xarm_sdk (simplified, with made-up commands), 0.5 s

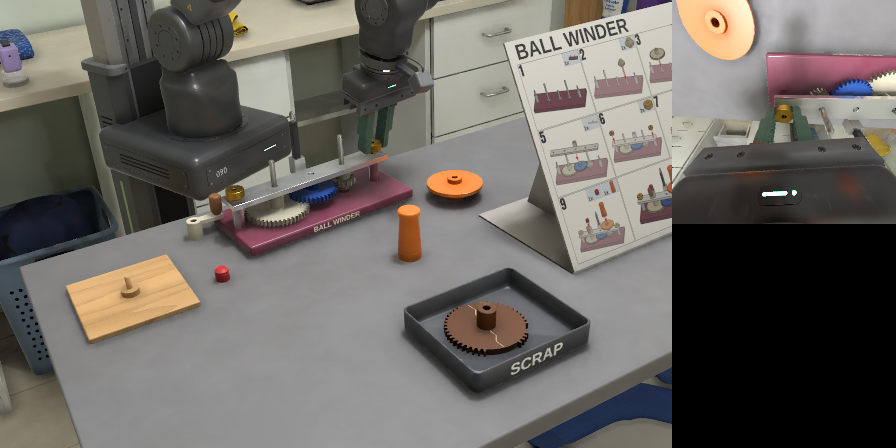R 508 -43 85, -22 5 -98, -20 -98 0, 24. Camera 1176 -895 543, -58 65 -48, 77 63 -7
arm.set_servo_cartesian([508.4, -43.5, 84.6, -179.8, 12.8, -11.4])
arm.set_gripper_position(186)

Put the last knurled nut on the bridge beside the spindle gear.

arm.set_servo_cartesian([507.9, -48.7, 82.1, -179.8, 13.0, -11.4])
arm.set_gripper_position(0)
